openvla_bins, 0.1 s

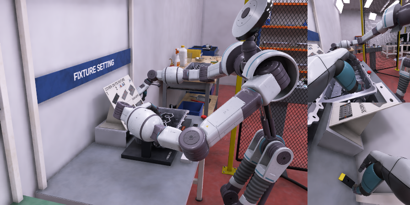R -128 -5 2377, -21 82 53, -78 19 -59, 32, tips 21 22 153, 22 94 155, 9 55 93. L 17 101 1639, 62 65 44, -22 69 -69, 51, tips 21 -22 153, 34 -93 155, 9 -93 154. Base. Camera 832, 1 -95 -30

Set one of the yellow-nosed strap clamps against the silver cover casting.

127 135 131 128 128 128 69 128 128 128 128 128 128 128 128 128 128 128 128 128 128 128 109 128 128 128 128 128 128 128 128 128 128 128 128
